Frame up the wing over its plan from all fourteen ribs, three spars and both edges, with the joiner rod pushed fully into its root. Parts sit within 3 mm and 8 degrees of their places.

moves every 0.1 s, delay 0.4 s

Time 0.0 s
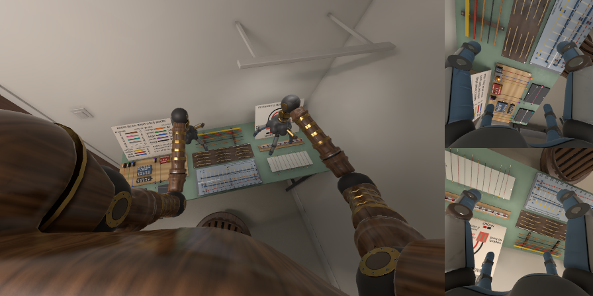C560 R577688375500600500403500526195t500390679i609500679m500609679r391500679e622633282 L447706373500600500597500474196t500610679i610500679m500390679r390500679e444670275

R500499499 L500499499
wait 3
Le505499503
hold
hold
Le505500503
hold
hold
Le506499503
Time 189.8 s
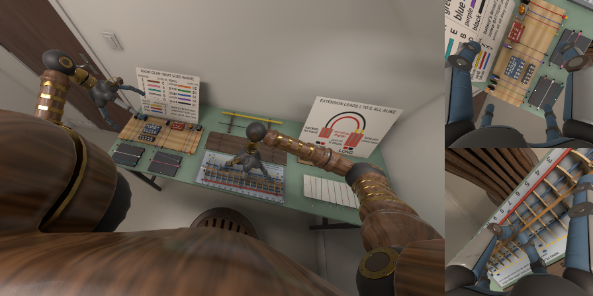C560 R528685313492594467523534591002t500489679i638500664m500511679r359500662e626624289 L378639388532594513578481441196t500610679i610500679m500390679r390500679e349613283

R500504496500499500500
R499509493
R499509493
R500507495
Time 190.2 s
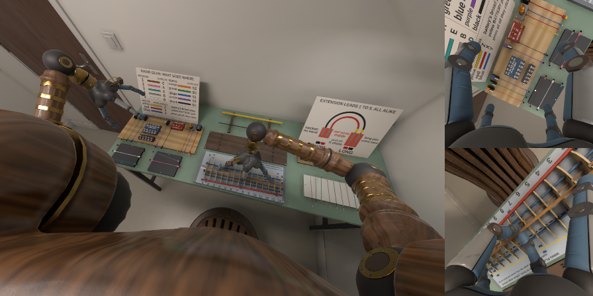C560 R528685313491594467523535591002t500489679i638500664m500511679r359500662e626624288 L378639388532594513579482441196t500610679i610500679m500390679r390500679e349613283

R500504497
R499502499
R497500500
R497500499
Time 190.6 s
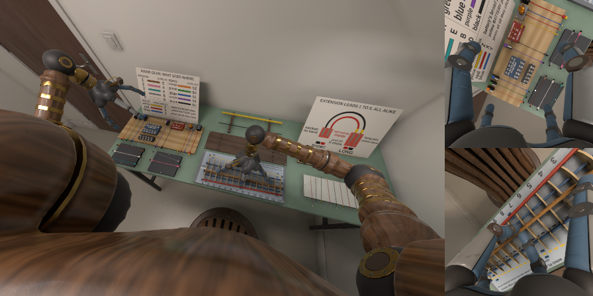C560 R527689311491594466522535591002t500489679i638500664m500511679r359500662e626626287 L378639388532594513578482441196t500610679i610500679m500390679r390500679e349613283

R499500499501500501500
hold
R501501498
R501502498500500501500e501498501
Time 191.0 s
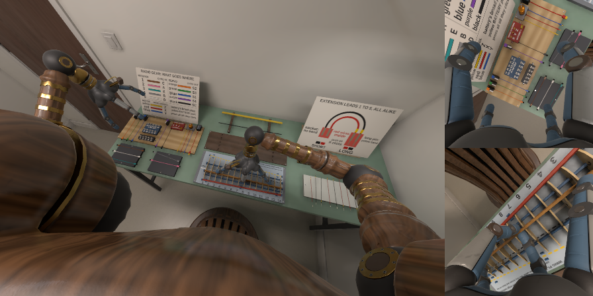C560 R526690311491594466522535591002t500489679i638500664m500511679r359500662e625626287 L378639388532594513579482441196t500610679i610500679m500390679r390500679e349613283

R501501500
R502500501
R502500501
R501500501502500500500
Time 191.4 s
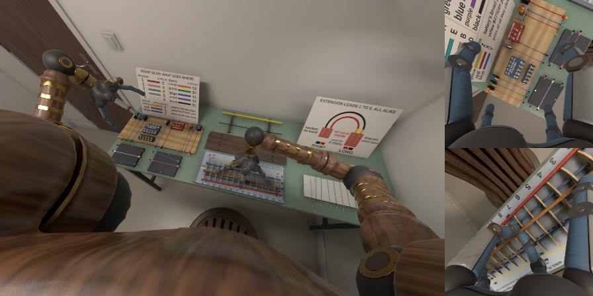C560 R526690311490594467521534591002t500489679i638500664m499511679r359500662e625627287 L378639388532594513579482441196t500610679i610500679m500390679r390500679e349613283

R501500499507500499500
R500500497512500497500
R500499497515500496500
R500500497515500496500
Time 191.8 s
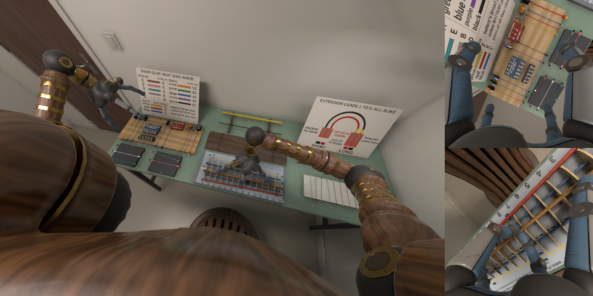C560 R526690312490594467521534592002t500489679i638500664m500511679r359500662e626626287 L378639388532594513578482441196t500610679i610500679m500390679r390500679e349613283

R500500496515500497500
R500500496514500497500
R500500496509500498500
hold
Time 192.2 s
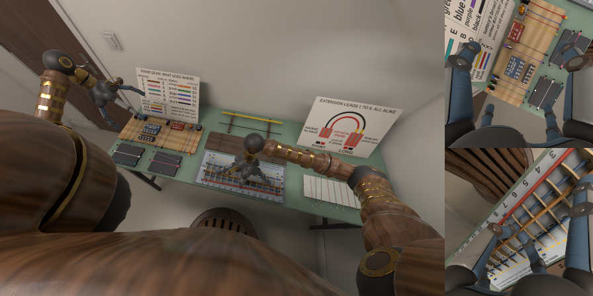C560 R526691312495599485522516596002t500488679i638500664m500510679r359500662e628625286 L378639388532594513578482441196t500610679i610500679m500390679r390500679e349613283

R500500498
hold
R501500498
hold
